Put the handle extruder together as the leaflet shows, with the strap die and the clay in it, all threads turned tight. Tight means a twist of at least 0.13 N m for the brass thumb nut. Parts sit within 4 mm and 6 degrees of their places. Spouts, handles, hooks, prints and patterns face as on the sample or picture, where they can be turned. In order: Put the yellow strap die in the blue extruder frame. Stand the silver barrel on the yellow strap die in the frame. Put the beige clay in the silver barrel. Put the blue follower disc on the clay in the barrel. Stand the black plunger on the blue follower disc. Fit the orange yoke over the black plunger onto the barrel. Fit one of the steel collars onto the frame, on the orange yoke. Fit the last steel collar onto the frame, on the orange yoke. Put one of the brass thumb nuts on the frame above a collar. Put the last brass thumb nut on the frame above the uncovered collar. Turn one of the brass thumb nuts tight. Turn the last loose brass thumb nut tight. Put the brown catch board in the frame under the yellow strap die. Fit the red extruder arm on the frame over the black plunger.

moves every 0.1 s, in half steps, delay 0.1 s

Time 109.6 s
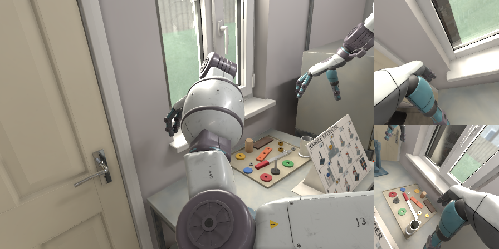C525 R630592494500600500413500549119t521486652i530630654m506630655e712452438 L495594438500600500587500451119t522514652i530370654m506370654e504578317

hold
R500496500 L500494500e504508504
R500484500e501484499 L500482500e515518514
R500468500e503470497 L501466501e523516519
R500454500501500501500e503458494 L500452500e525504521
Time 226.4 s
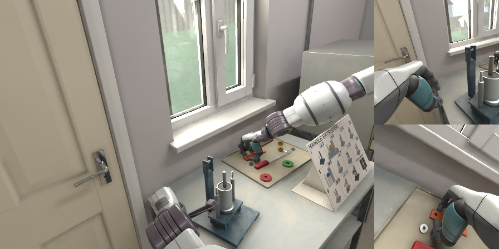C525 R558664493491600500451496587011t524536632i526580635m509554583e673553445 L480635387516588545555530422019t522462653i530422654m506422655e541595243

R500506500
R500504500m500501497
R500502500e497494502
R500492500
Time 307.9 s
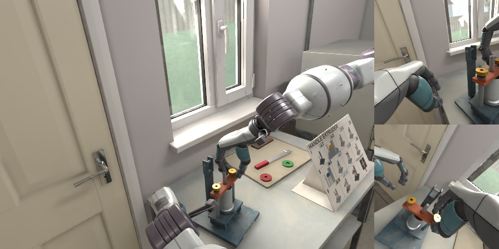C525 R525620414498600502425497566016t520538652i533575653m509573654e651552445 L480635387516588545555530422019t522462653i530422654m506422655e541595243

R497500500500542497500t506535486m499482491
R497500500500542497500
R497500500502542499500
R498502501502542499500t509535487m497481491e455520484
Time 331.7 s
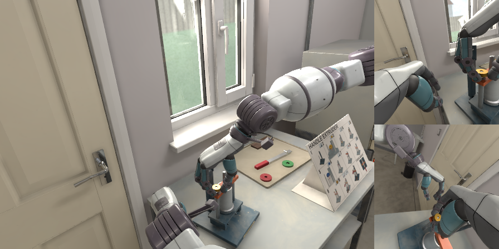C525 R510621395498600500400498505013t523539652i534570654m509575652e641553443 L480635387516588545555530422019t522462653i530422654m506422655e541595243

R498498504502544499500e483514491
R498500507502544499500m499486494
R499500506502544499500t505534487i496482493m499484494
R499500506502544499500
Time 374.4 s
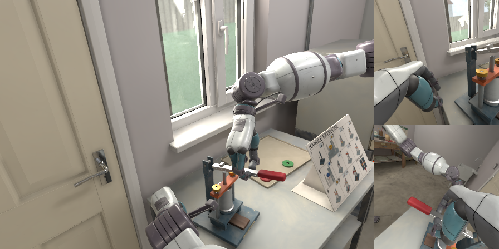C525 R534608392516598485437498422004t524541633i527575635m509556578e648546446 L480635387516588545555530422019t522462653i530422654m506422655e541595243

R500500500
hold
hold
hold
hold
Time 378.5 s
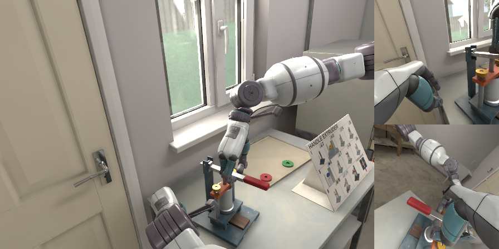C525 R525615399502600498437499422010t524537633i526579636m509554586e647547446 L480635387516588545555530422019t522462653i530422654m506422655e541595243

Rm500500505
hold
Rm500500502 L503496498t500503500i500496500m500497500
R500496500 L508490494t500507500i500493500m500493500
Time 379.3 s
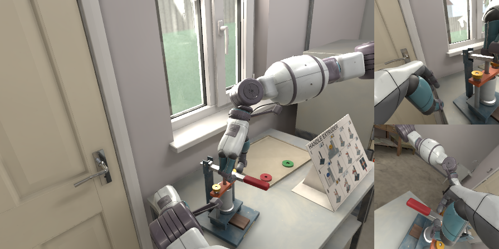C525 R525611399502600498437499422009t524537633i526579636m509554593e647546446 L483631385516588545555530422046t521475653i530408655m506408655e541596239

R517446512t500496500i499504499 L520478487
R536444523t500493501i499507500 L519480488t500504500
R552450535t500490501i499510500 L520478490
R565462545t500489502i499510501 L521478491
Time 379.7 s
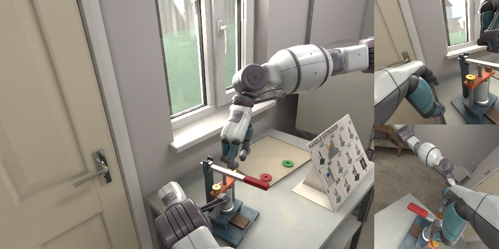C525 R532600403502600498437500422019t524531634i525586635m509554593e655541448 L488626382516588545555530422059t521482653i530402655m506402655e542597235

R569474547t497489507i498510507e569464510 L517480489
R562480541t496489512i497510512e562464508 L514482489
R543486530t497489515i497507514 L509488493
R527492519t500494511i499502509 L505498496
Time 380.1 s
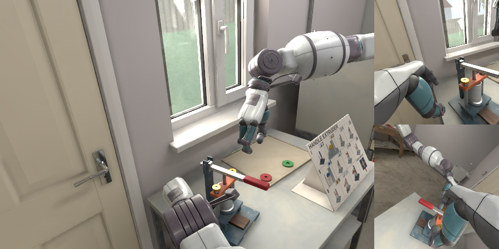C525 R545595412501600498437499422040t521516646i522600648m509554593e668534450 L491623380516588545555530422059t521482653i530402655m506402655e542597232

R514496512i499503505
R504498505
hold
Rt500499500
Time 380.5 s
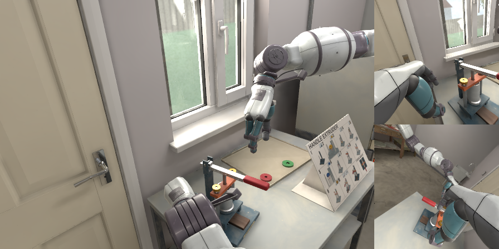C525 R547595413502600498437499422044t522515652i521603653m509554593e670533450 L491622380516588545555530422059t521482653i530402655m506402655e542597232

Rt500498500
hold
hold
hold
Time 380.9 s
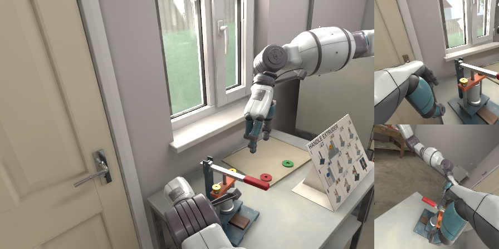C525 R547595413502600498437499422045t522513652i521603653m509554593e670533450 L491622380517588545555530422059t521482653i530402655m506402655e542597232

hold
hold
hold
hold
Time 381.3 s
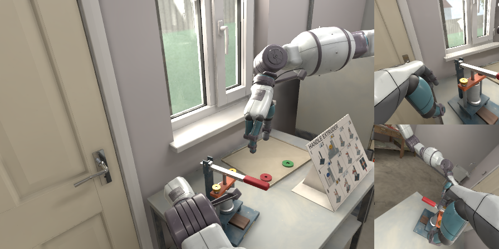C525 R547595413502600498437499422046t522513652i521603653m509554593e670533450 L491622380517588545555530422059t521482653i530402655m506402655e542597232

hold
hold
hold
hold
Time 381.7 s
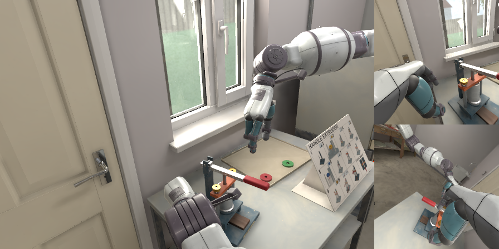C525 R547595413502600498437499422046t522513652i521603653m509554593e670533450 L491622380516588545555530422059t521482653i530402655m506402655e542597232

done
